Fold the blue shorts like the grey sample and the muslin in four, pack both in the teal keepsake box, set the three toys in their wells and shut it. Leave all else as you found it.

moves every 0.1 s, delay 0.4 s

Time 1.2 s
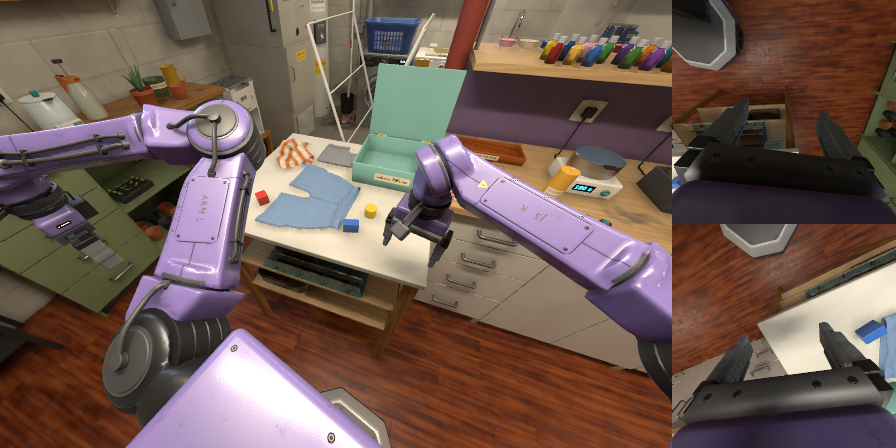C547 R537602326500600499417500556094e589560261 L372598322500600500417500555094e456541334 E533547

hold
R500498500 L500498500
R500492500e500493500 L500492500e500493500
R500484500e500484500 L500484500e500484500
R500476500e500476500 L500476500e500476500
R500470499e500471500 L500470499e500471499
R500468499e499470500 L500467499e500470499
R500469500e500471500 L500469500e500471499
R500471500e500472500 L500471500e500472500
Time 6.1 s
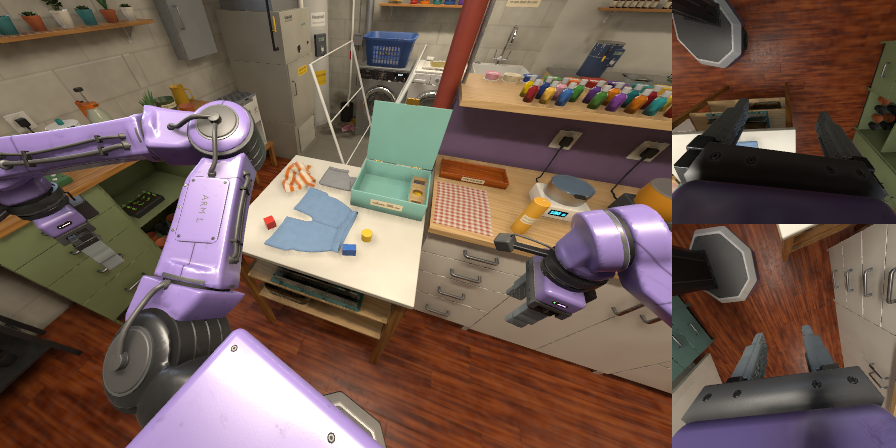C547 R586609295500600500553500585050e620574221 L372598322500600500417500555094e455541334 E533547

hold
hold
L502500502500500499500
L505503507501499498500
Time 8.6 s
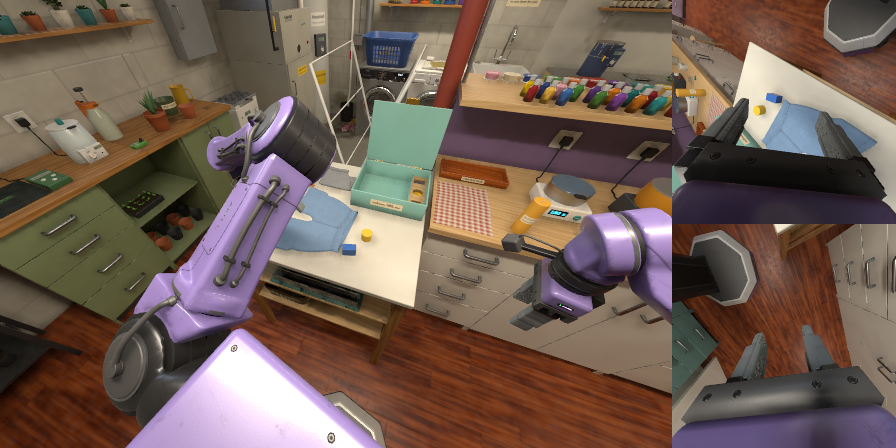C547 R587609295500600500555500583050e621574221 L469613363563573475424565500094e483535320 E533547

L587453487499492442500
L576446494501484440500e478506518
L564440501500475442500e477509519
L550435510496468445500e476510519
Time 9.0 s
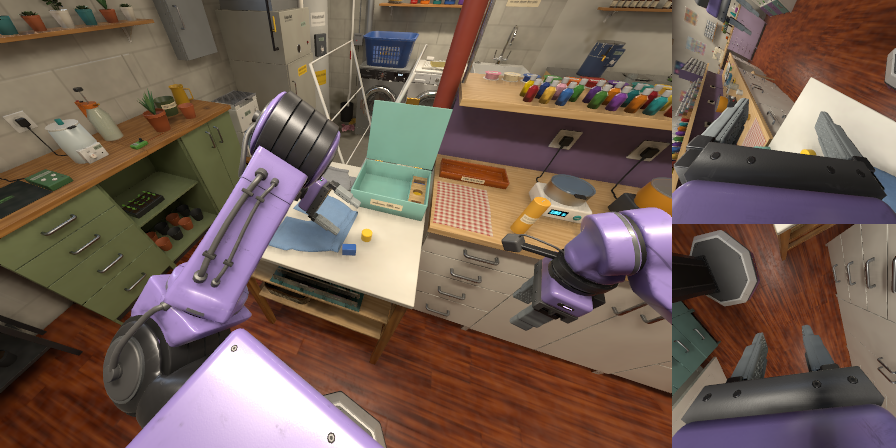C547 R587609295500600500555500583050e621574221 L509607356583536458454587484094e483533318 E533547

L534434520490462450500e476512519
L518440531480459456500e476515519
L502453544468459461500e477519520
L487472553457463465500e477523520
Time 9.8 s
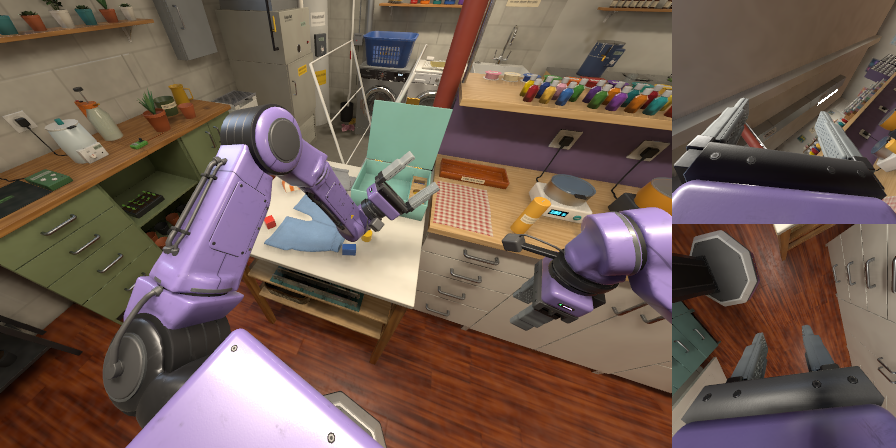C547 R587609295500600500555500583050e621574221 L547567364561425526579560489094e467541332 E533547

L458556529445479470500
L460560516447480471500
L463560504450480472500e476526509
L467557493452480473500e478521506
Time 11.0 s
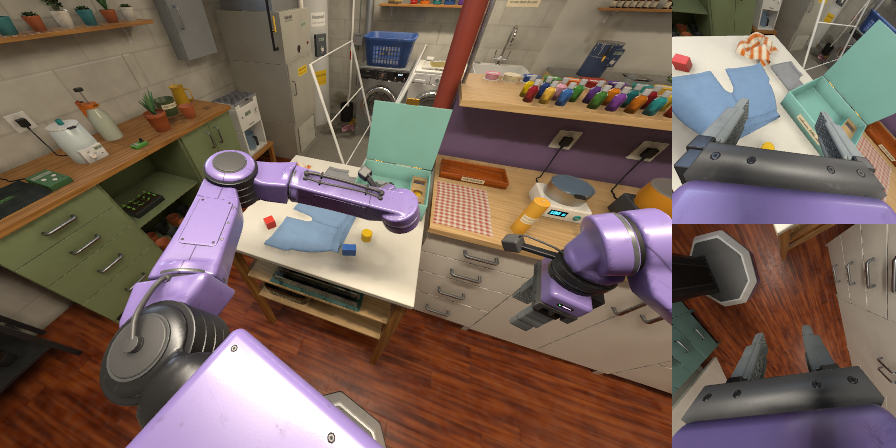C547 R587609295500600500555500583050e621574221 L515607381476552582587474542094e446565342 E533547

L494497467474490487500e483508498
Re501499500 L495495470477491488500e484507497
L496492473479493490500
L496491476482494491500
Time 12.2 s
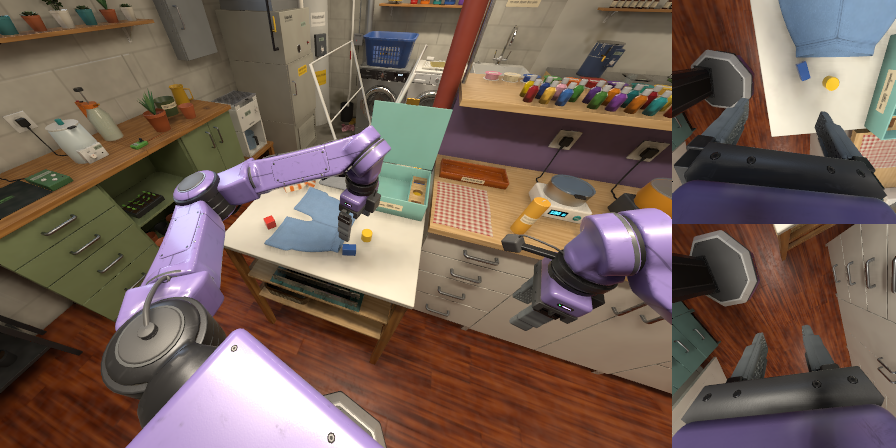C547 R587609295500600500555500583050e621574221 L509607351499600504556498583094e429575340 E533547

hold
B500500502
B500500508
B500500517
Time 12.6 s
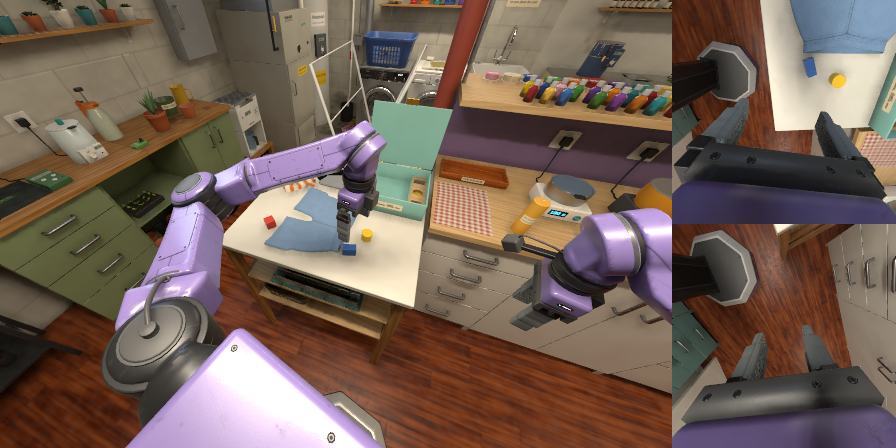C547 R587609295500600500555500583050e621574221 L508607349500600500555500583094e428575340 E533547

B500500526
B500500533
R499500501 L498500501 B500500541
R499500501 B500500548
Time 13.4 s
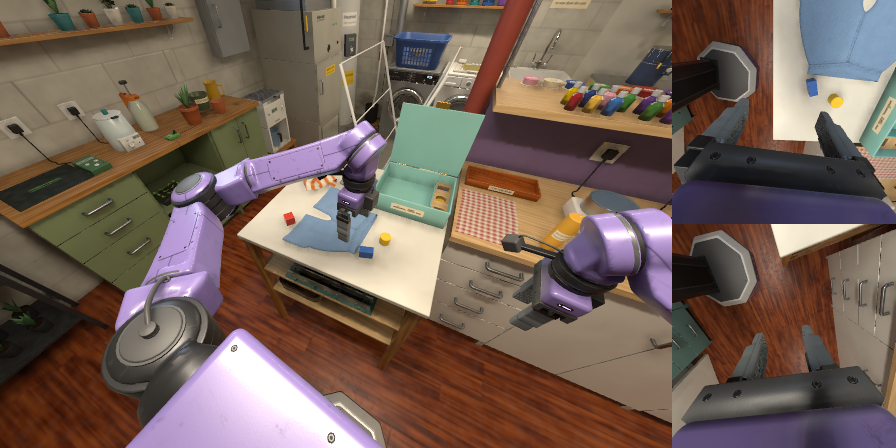C547 R586609295500600500555500583050e621574221 L508607350500600500555500583094e428575340 E533547

R499499500 B500500576
L499499499 B500500579
B500500582
R499500500 B500500583
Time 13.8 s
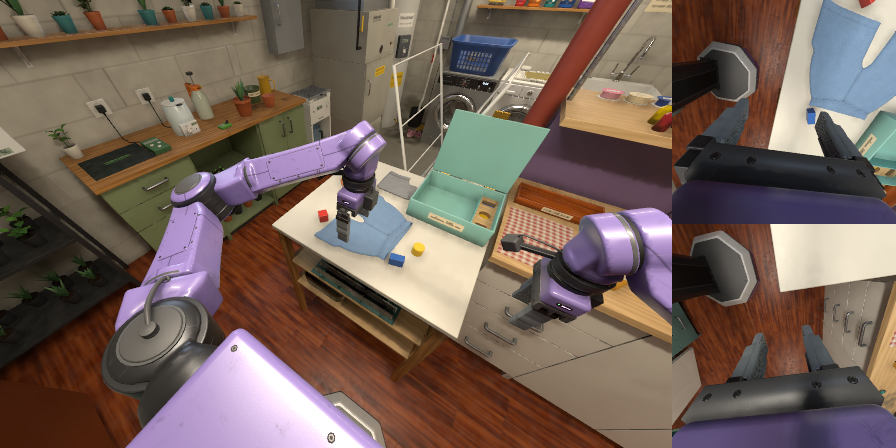C547 R586609295500600500555500583050e621574221 L508607350500600500555500583094e428575340 E533547

L499500500 B500500585
B500500585
B500500585
B500500583
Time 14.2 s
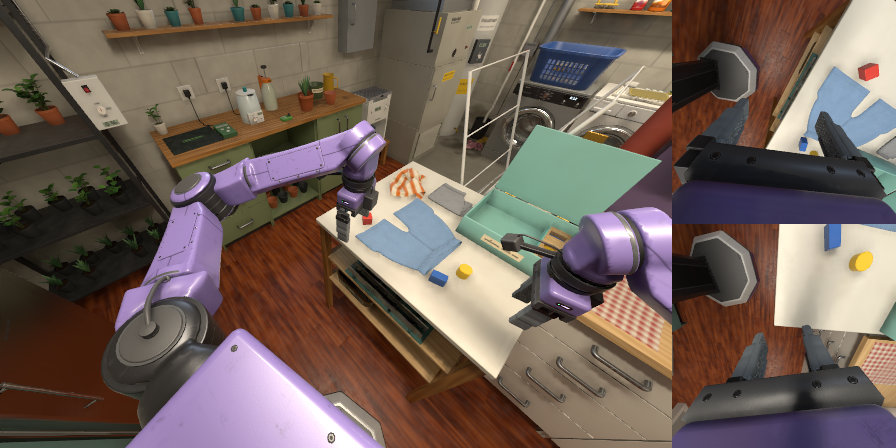C547 R586609295500600500555500583050e620574217 L508607349500600500555500583094e432575342 E533547

B500500580
B500500577
B500500573
B500500569
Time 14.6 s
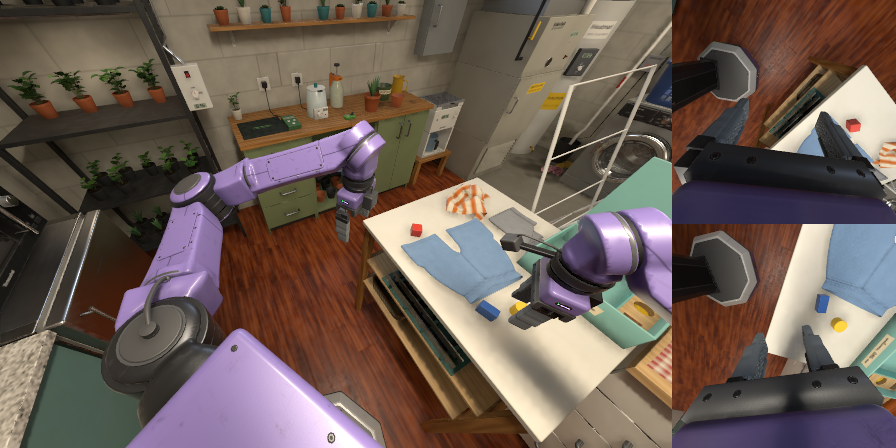C547 R586609295500600500555500583050e621574221 L508607350500600500555500583094e428575340 E533547

B500500564
B500500558
B500500551
R501500499 L501499499 B500500543
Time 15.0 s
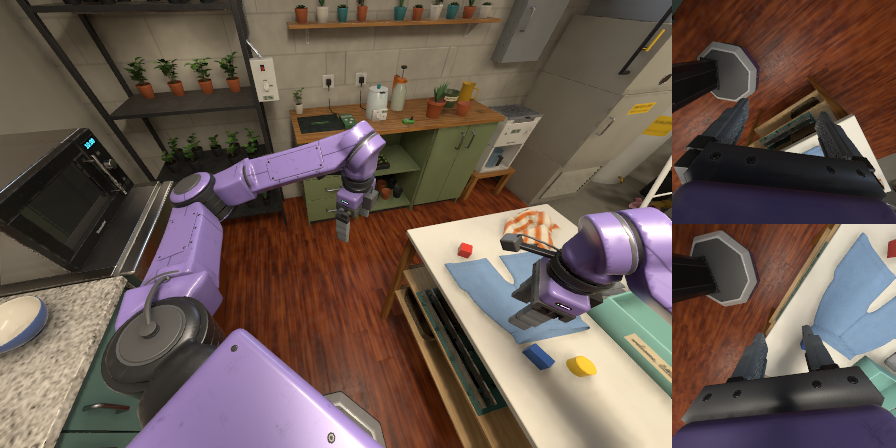C547 R586609295500600500555500583050e621574221 L508607350500600500555500583094e428575340 E533547

B500500536
L502500499 B500500528
R501500499 B500500520
B500500512
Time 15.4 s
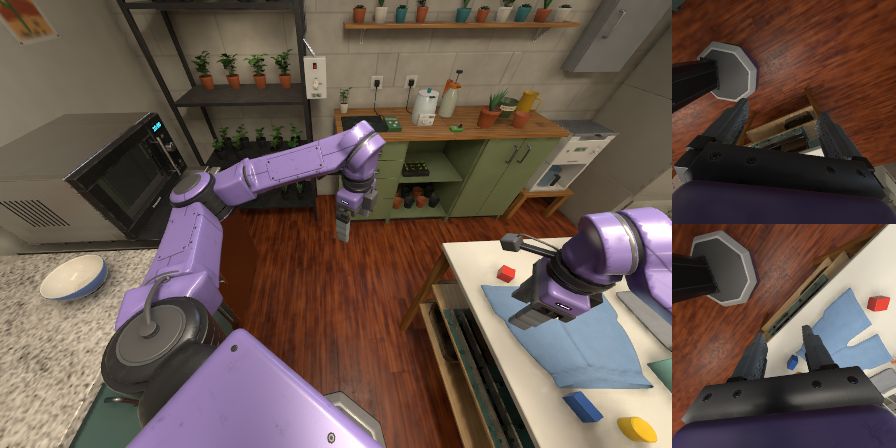C547 R586609295500600500555500583050e621574219 L508607350500600500555500583094e430575341 E533547

R501500498 L501500500 B501500505
B507500500
B516500499
B527500499
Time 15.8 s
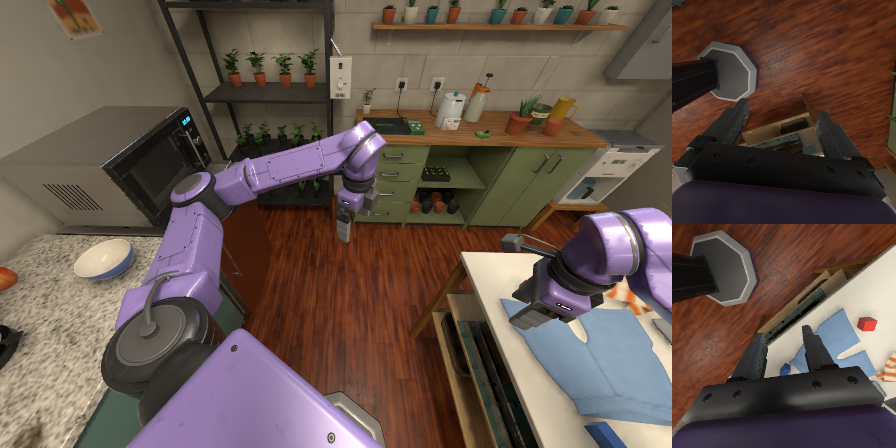C547 R587609295500600500555500583050e621574221 L508607350500600500555500583094e428575340 E533547

B538500499
B547500499
B554500500
B560500500
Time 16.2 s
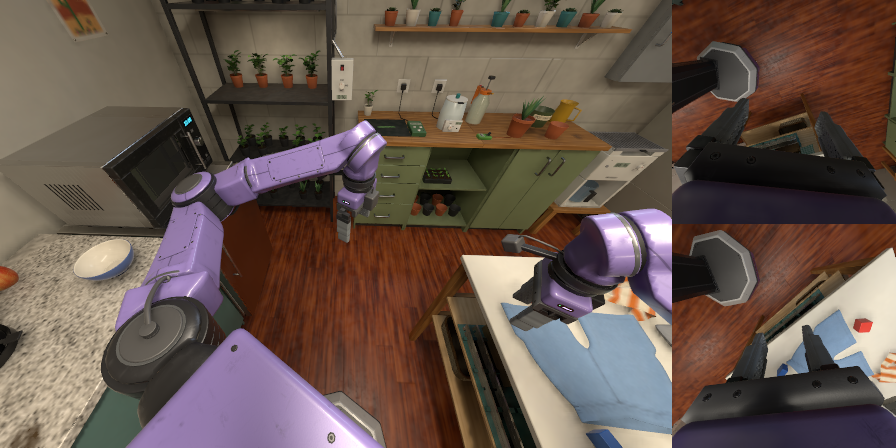C547 R587609295500600501555500583050e622574222 L509606350500600500555500583094e429575341 E533547

B565500499
L501500500 B568500499
B569500499
B568500500
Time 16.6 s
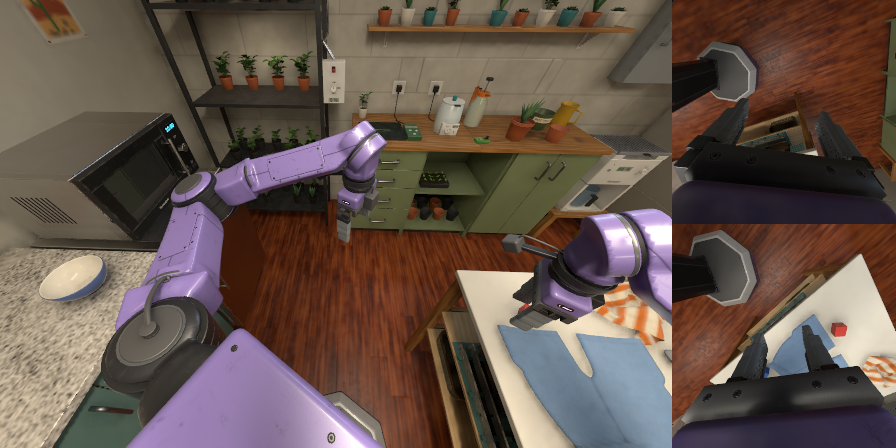C547 R587609295500600500555500583050e621574221 L508607350500600500555500583094e429575340 E533547

B566500500
R499499499 L499499499 B563500500
B558500499
B550500499
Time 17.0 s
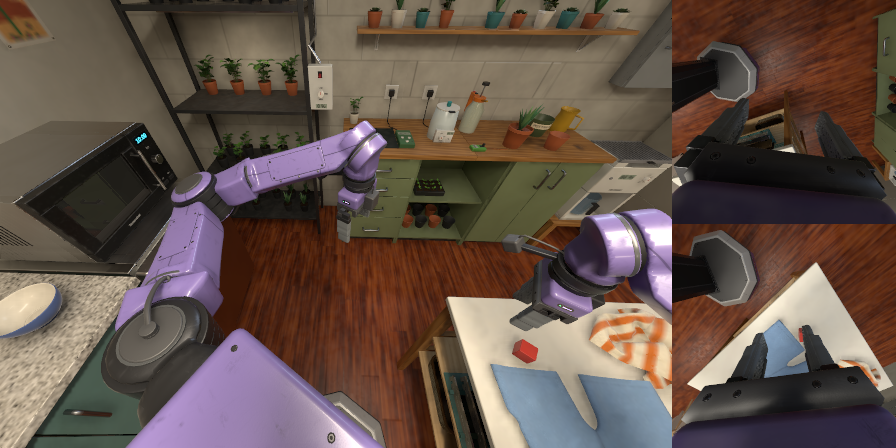C547 R586609295500600500555500583050e620574220 L508607349500600500555500583094e428575340 E533547

B542500499
B533500500
B523500500
B512500500
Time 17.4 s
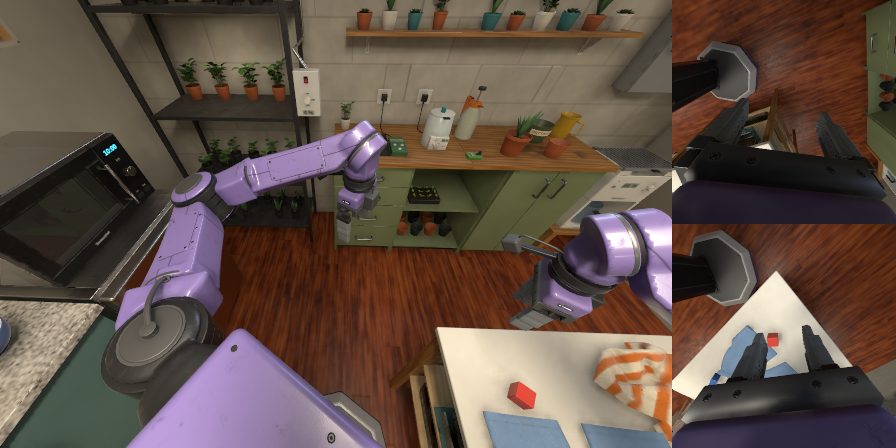C547 R586609295500600500555500583050e620574220 L508607349500600500555500583094e428575339 E533547

B504500498
B500500491
B499500481
B500500470
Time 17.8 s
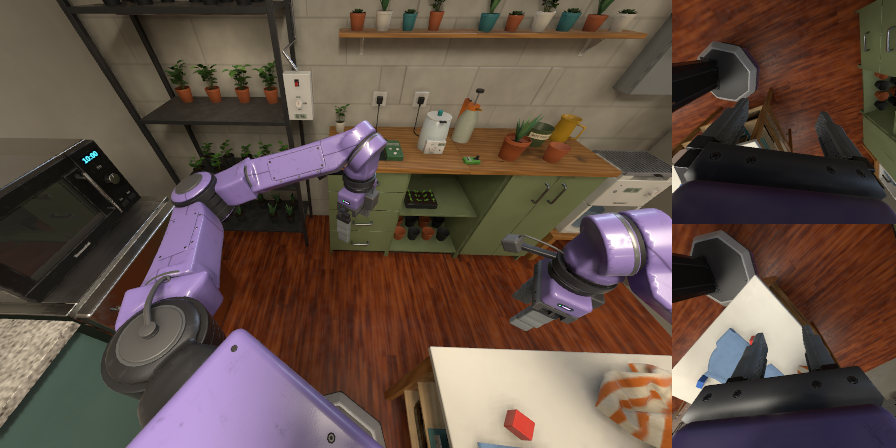C547 R586609295499600500555501583050e620574220 L508607349500600500555501583094e428575339 E533547

B500500461
R502501500 L503500500 B500500452
R501500499 B500500444
B500500437
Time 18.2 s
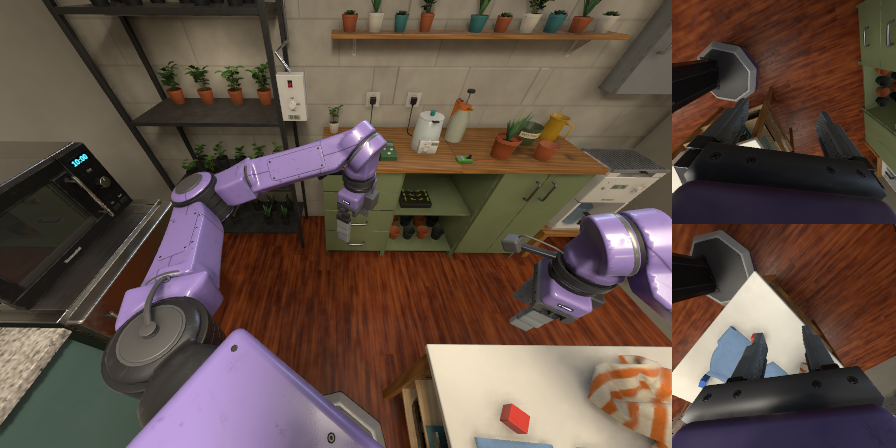C547 R587609295500600500555500583050e621574221 L509607350500600500555500583094e429575340 E533547

R501499498 B500500431
L501500500 B500500426
R501500499 B500500422
B500500419
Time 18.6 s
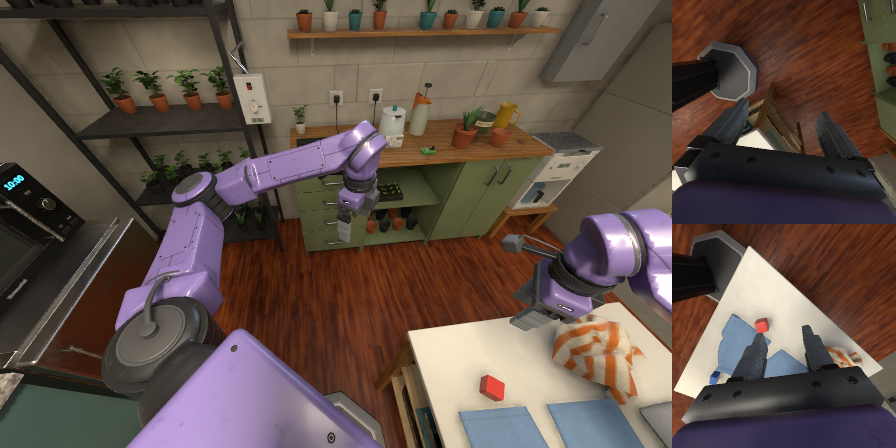C547 R587609295500600500555500583050e621574220 L509607349500600500555500583094e429575340 E533547

B500500418
B500500418
B500500419
L500500499 B500500420
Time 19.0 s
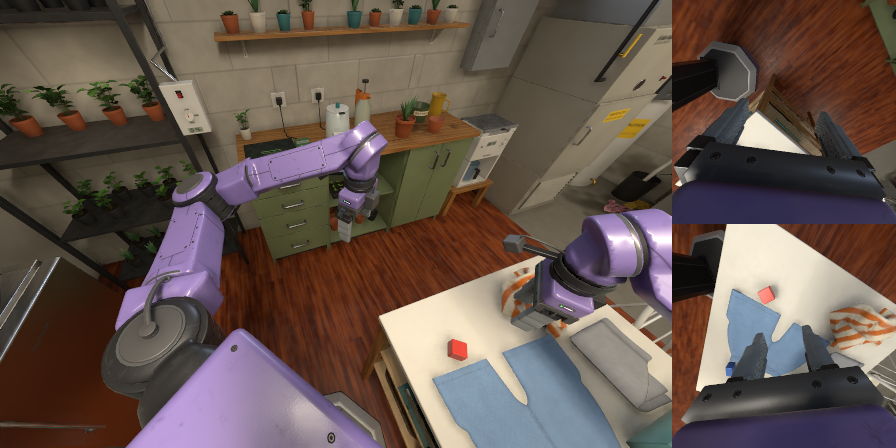C547 R587609294500600500555500583050e621574220 L509607350500600500555500583094e429575340 E533547

B500500424
B500500429
B500500436
B500500443
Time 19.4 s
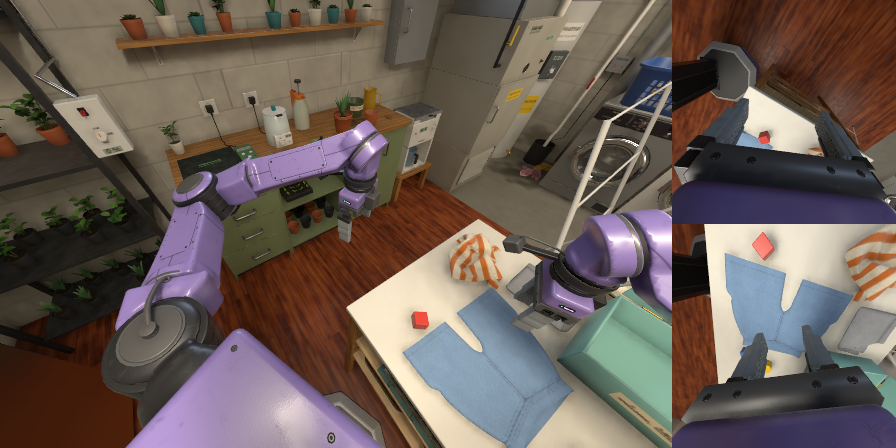C547 R587609294500600500555500583050e621574220 L509607350500600500555500583094e429575340 E533547

L498500500 B500500451
R499500501 B500500459
B500500468
R499500501 B500500478
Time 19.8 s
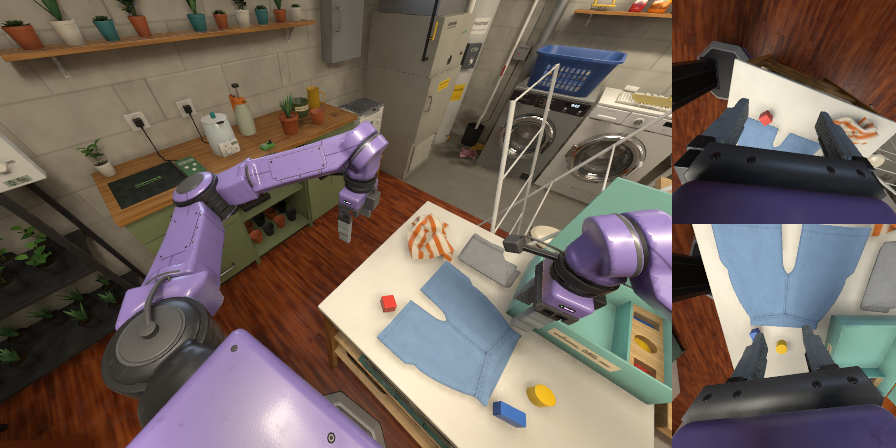C547 R587609294500600500555500583050e621574223 L509607349500600500555500583094e426575339 E533547

L499500501 B500500489
R498499501 L498500501
hold
hold
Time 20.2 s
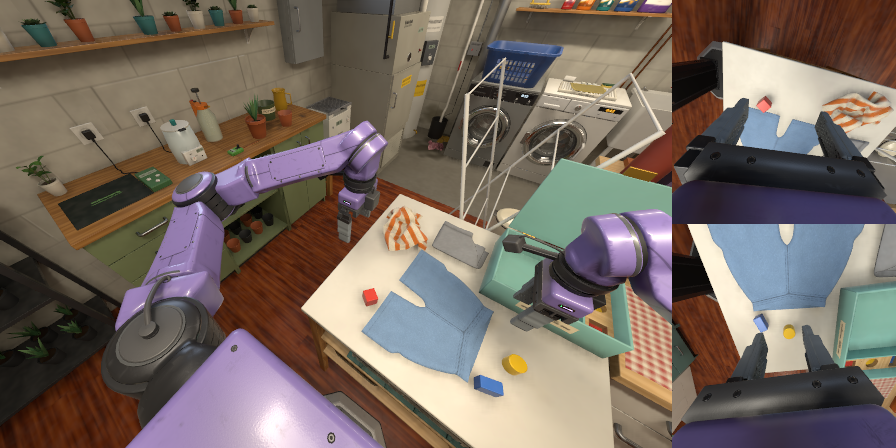C547 R587609295500600500555500583050e621574220 L509607349500600500555500583094e429575340 E533547

R500500500
hold
hold
hold
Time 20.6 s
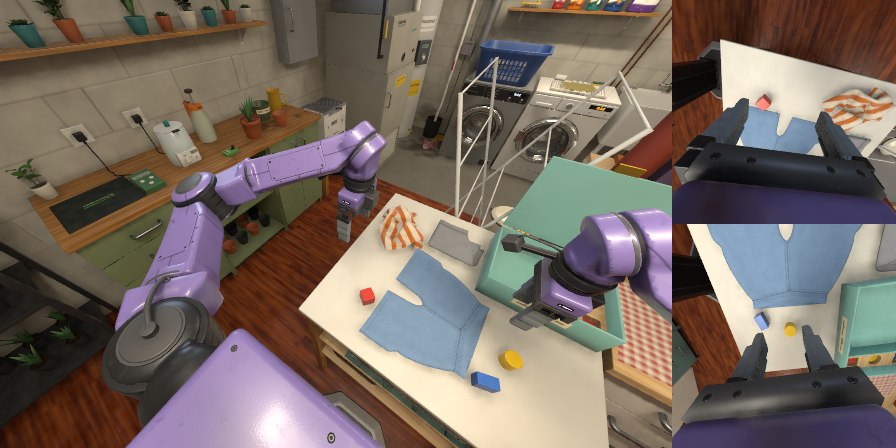C547 R587609295500600500555500583050e621574220 L509607350500600500555500583094e429575340 E533547

hold
E491502
E468508
E435515
E406522
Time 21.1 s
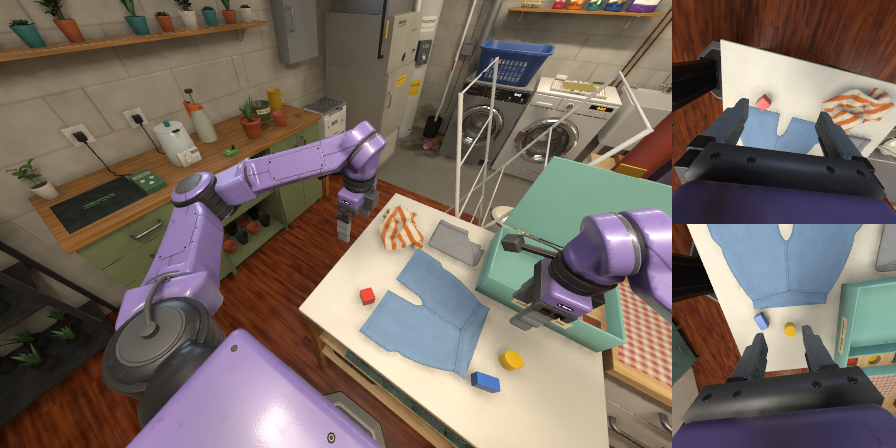C547 R587609295500600500555500583050e621574221 L508607350500600500555500583094e428575340 E533547

E393525
E401524
E428517
hold
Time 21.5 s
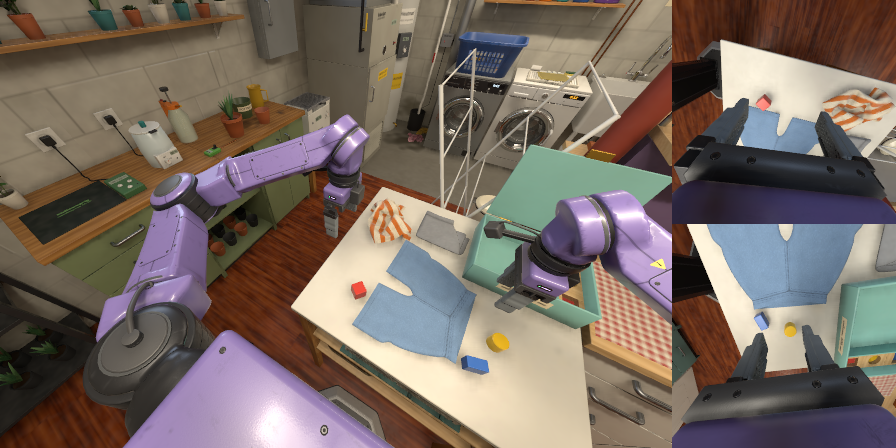C548 R579609305500600500546500589050e621573234 L496606351500600500546500589094e417575332 E527549

hold
hold
hold
hold
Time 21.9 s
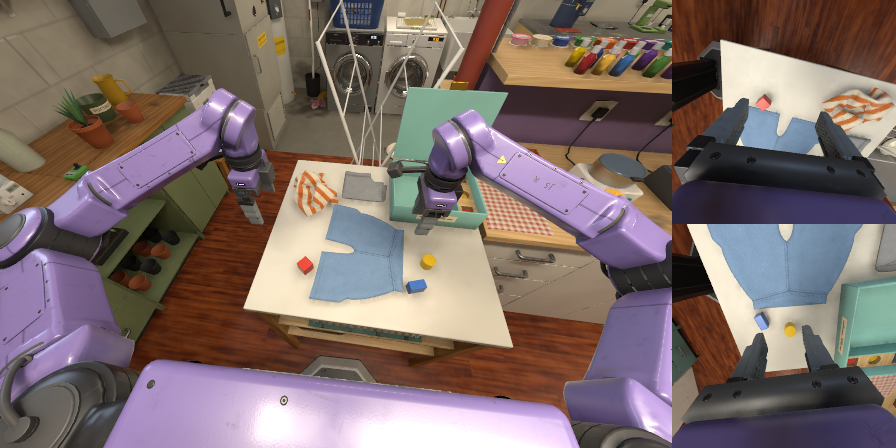C554 R540607335500600500503500600050e608571289 L445604340500600500503500600094e382573290 E502555

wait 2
B505500496
B514500488
B522500481
B519500483
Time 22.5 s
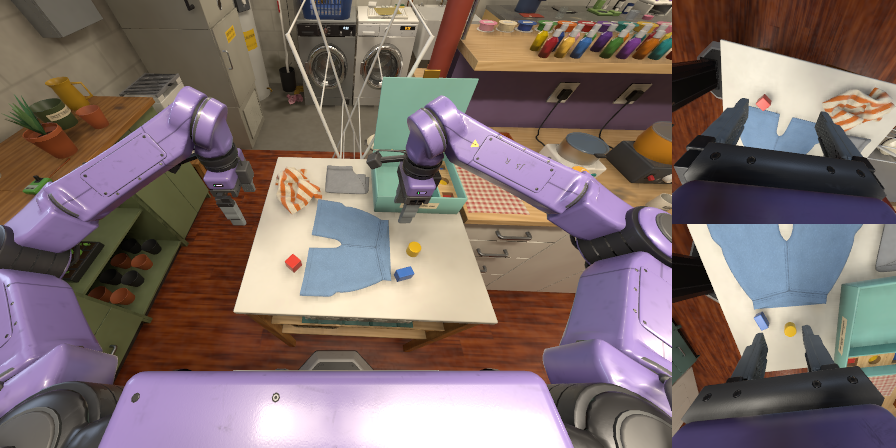C555 R537607336500600500500500600050e606571293 L441604339500600500500500600094e380573286 E500555

hold
hold
hold
hold
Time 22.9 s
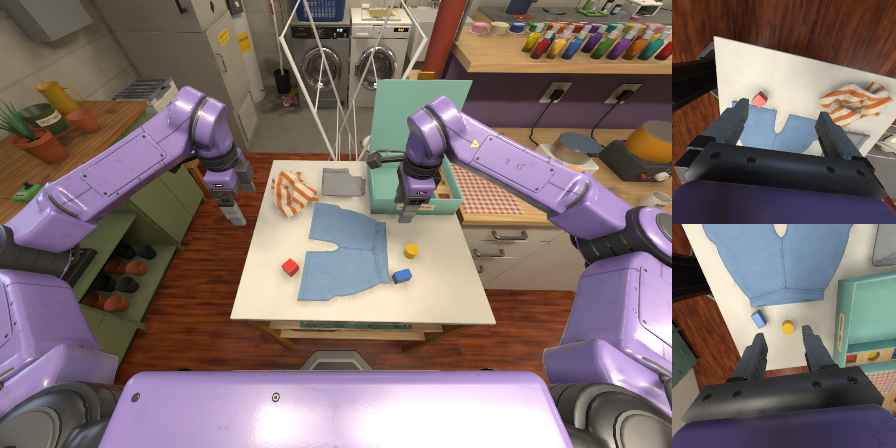C555 R537606336500600500500500600050e607571294 L441604339500600500500500600094e381573288 E500555

hold
hold
hold
hold
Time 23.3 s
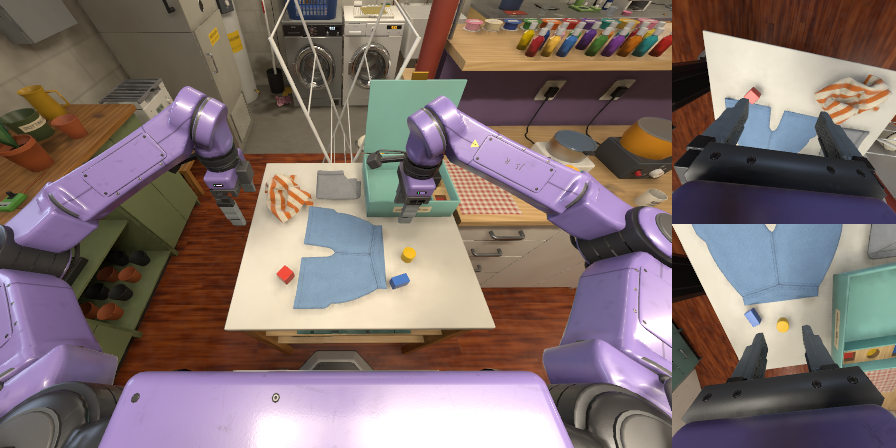C555 R537606337500600500500500600050e606571295 L441604339500600500500500600094e380573288 E500555

hold
hold
hold
hold
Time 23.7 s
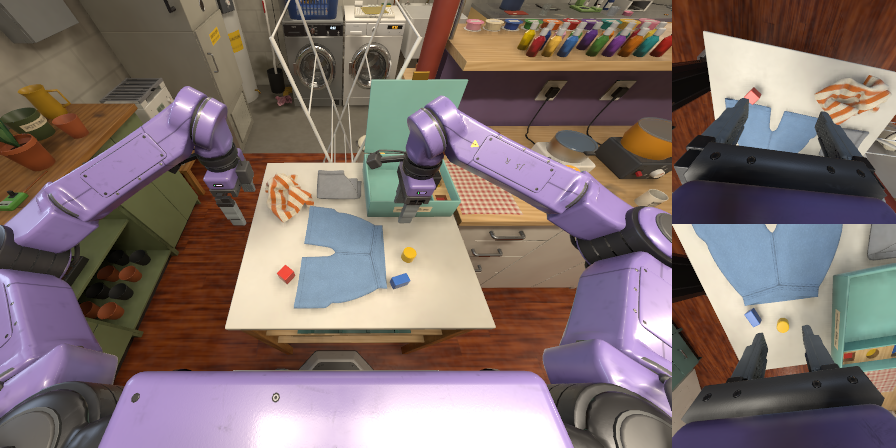C555 R537607336500600500500500600050e606571292 L441605338500600500500500600094e380573286 E500555

R499507505 L508508509500500500494
R497513507500501500497 L516515515500501500487
R496519511 L522521522
R496520513500502500500 L524523525500502500494
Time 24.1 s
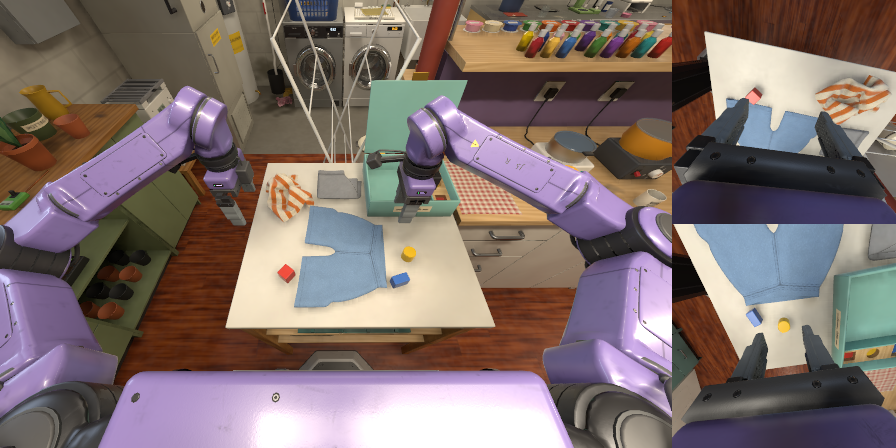C555 R537607336500600500500500600050e606571293 L441604339500600500500500600094e380573286 E500555

R496521514 L525524526
R495520513500502500497 L525524524501501500493
R495520512 L524523524501501500500
R495520512 L524522524501501500494
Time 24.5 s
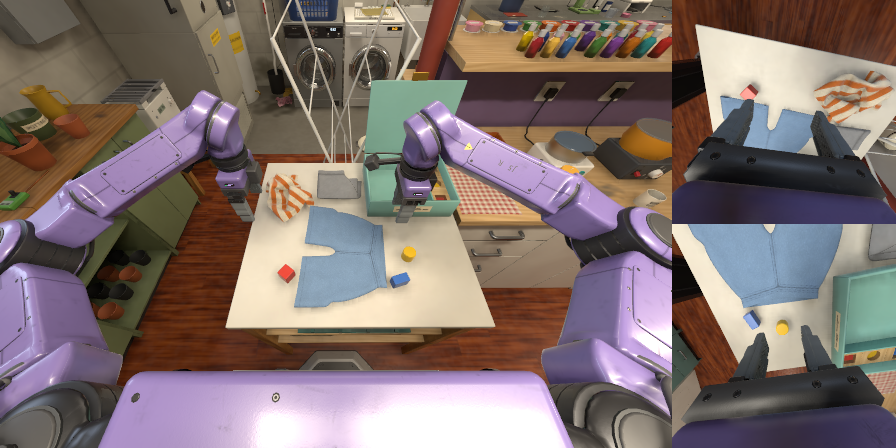C555 R536610338500600500500500600047e605573295 L446608343500600500501500600081e384575291 E500555

R496520512501501500500 L524523525500502500500
R496520513501501500497 L524524525500502500493
R496520512500502500500 L524524524
R495520513 L524523524501501499494
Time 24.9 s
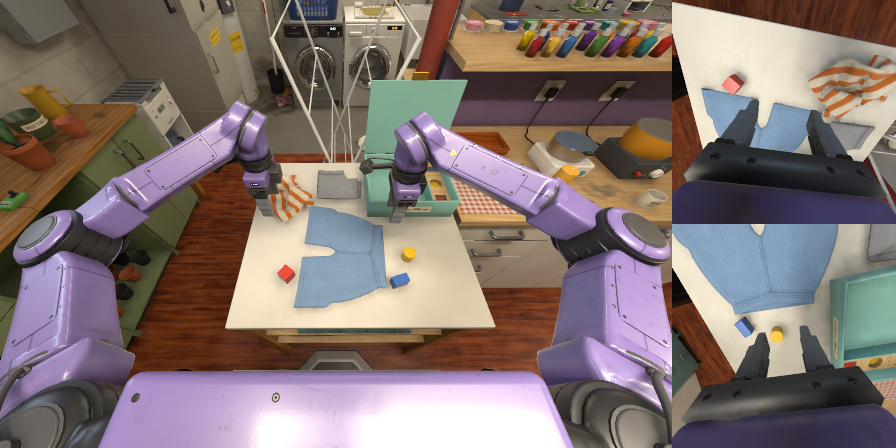C555 R534618343500600499503501600044e602577297 L455617353500600500502500600062e395579299 E500555

R495520512 L524523524501501499500
R495520512501501500497 L524523524501501500494
R496520512501502500500e490514504 L524523525501502500500
R496520512e490513504 L524523525501502500493
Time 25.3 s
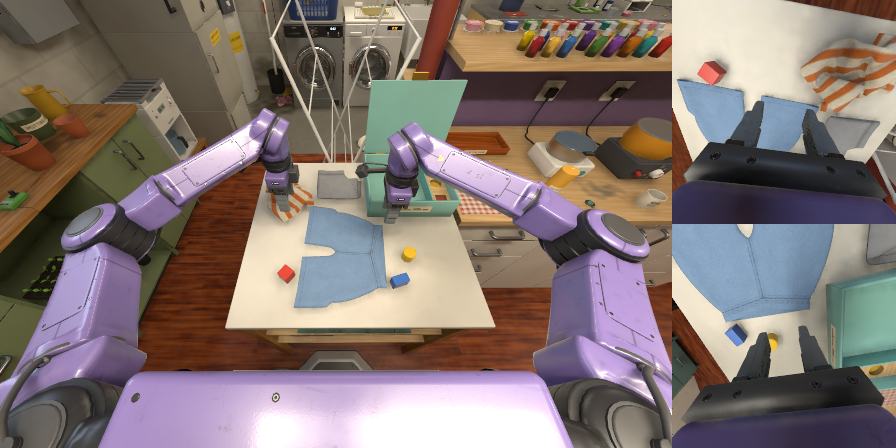C555 R533625348500600499504501600041e599580298 L463626361499600499504501600049e405582304 E500555

R496520512 L524523525
R496519512500501500500 L523522523501501500500
R497513509 L516515516
R498506504500501500497
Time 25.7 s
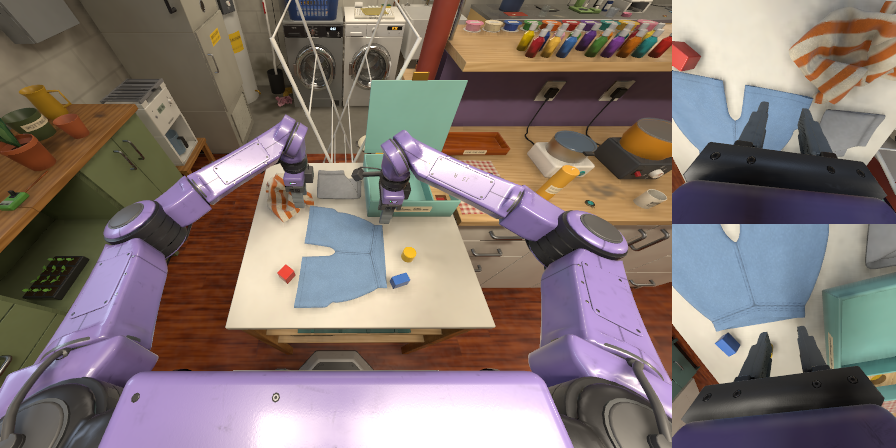C555 R531631351500600500505500600038e597582299 L470633368500600499505501600043e414584307 E500555

hold
L500500500
hold
R500500500
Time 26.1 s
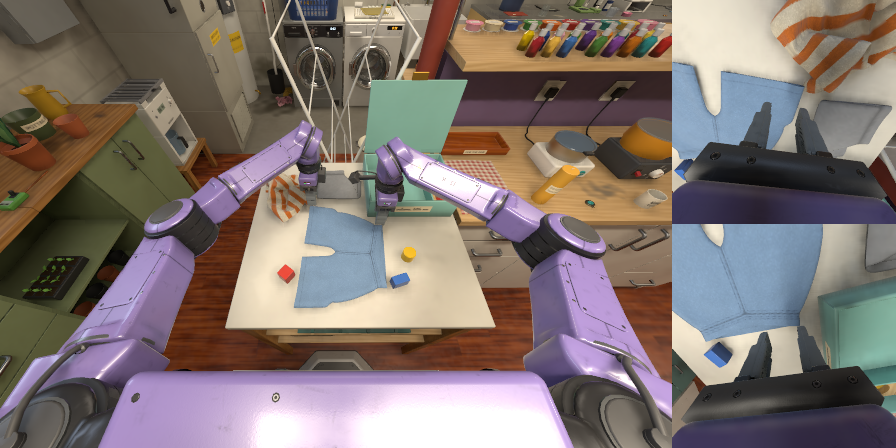C555 R530638356500600499507501600036e593586301 L478640376500600499507501600036e428586309 E500555

hold
hold
hold
R501515501 L500512502
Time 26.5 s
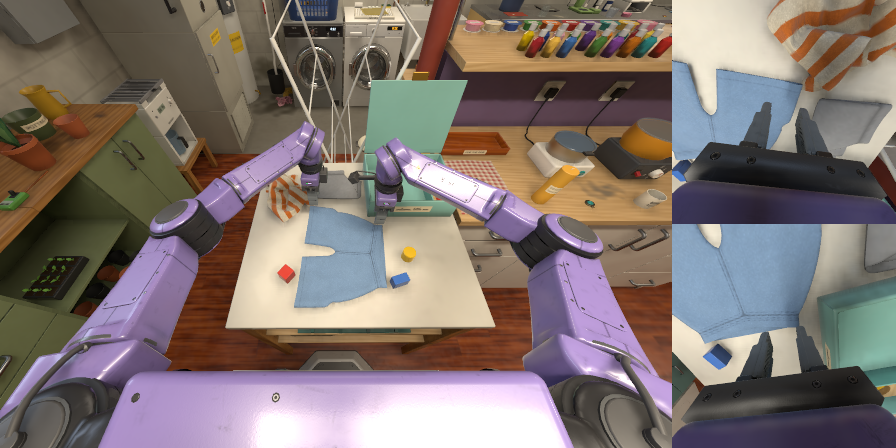C555 R530638356500600500507500600035e593586301 L479641377500600500507500600036e428586310 E500555

R501531502 L500526504
R502541502 L500535506
R502540503 L500535506
R501534502 L500529504
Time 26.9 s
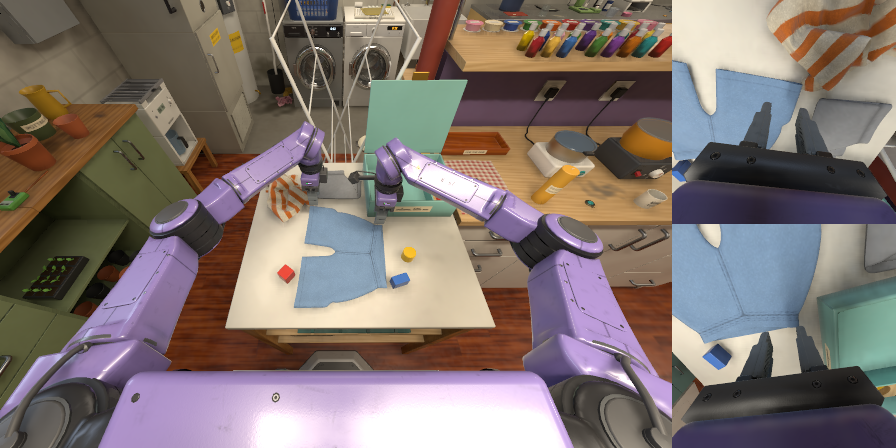C555 R530638356500600500507500600035e593586301 L479641377500600500507500600036e428586310 E500555

R501528501 L500525502
R500521500e497514496 L500519501
R500517500e497512497 L500516500
R500514500 L500513500
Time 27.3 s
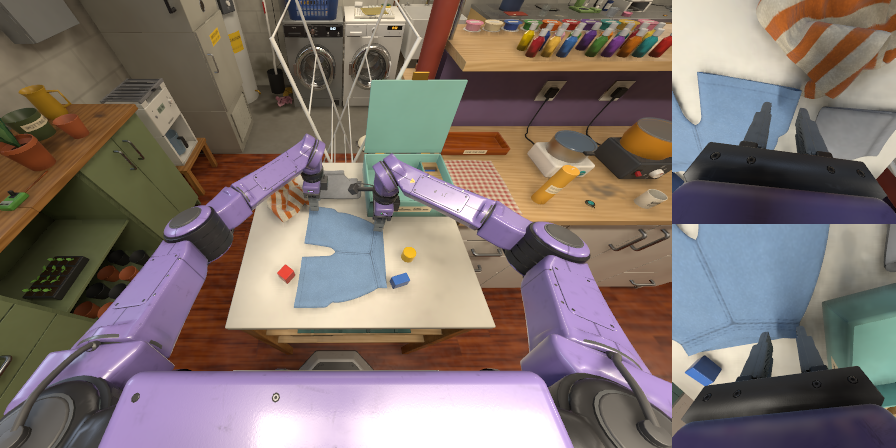C555 R530651356500600499508501600035e592591300 L479652378500600500507500600036e432590309 E500555

R500512500 L500511500
R500509499 L500509500
R500506499 L500506500
hold
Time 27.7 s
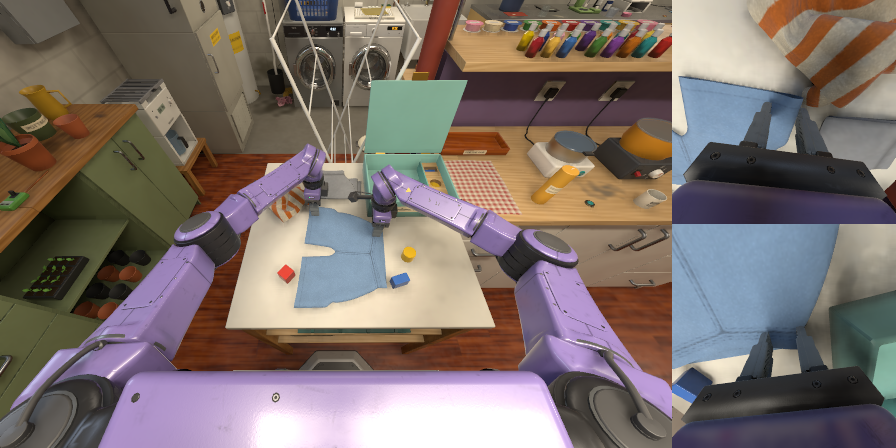C555 R530659357500600500507500600035e590596299 L479659379500600500507500600036e435593308 E500555

L500502500
hold
R500503500
hold
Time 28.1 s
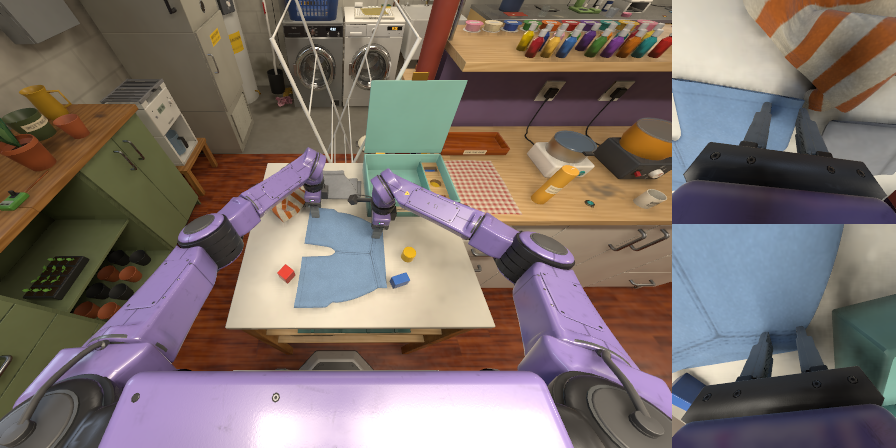C555 R530661357500600500507500600035e590597299 L479661379500600500507500600036e436594308 E500555

hold
R500503498500500500495 L500502499500500500494
R500503497500500500490 L499502497500500500490
R500503496 L499502496
R500503496500500500493 L499503496500500500492
R500503495 L499502496
R500503495500500500494 L499502496499500500494
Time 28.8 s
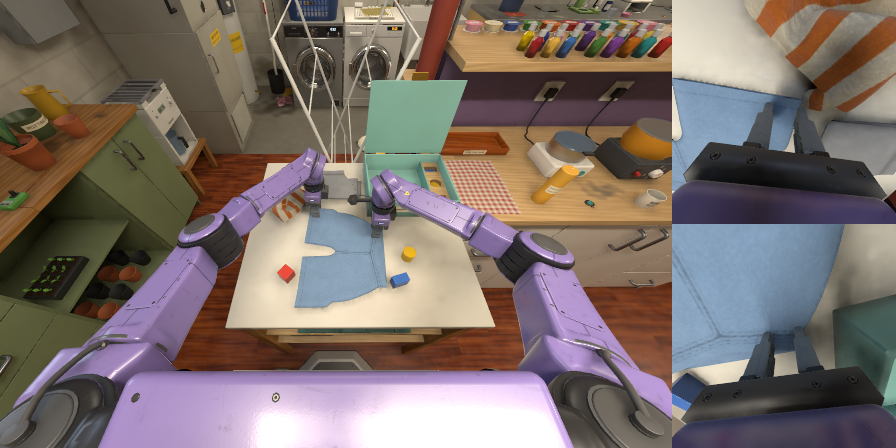C555 R530661357500600500507500600025e590597299 L479661379500600500507500600026e436594308 E500555

R500503495 L499502495
R500503495499500500496 L499503495500500500496
R500503494 L499502495500500500500
R500504494499500500497 L499502496
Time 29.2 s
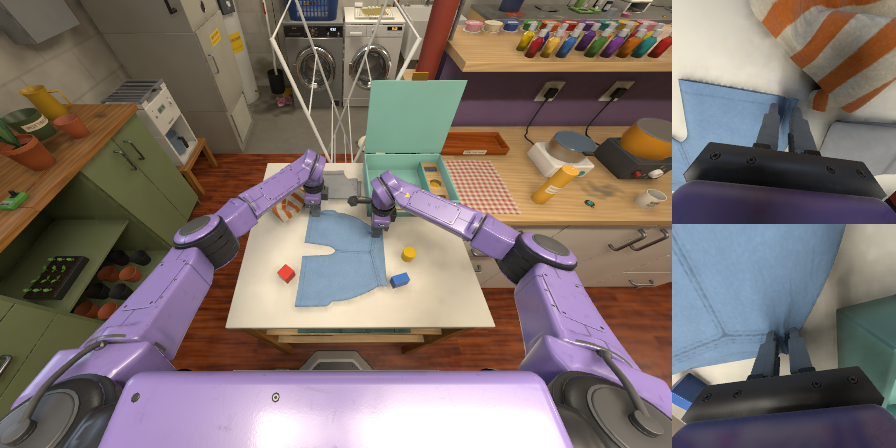C555 R530661356500600501507499600012e591597299 L479661378500600500507500600012e434595308 E500555

L499503497
hold
hold
hold
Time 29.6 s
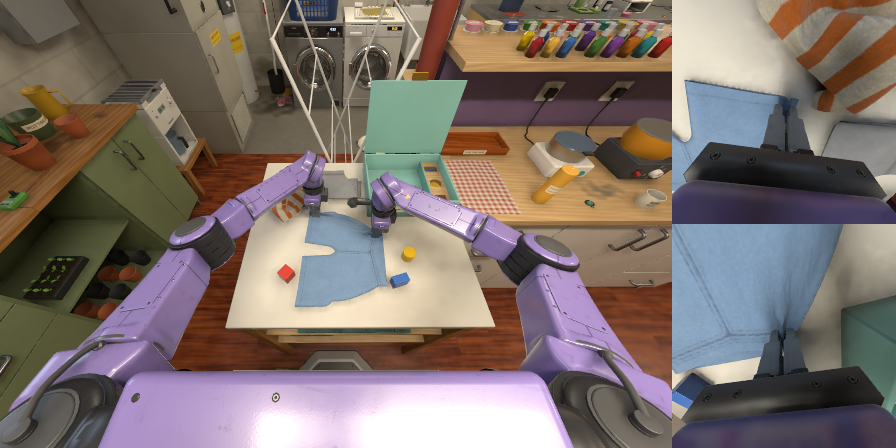C555 R530661354500600500507500600005e592597298 L479661376500600500507500600007e431595308 E500555

R500500501500500500500 L500500501500500500500
hold
hold
R500501500 L500501500
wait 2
R500501500500500500490 L500501500500500500495
hold
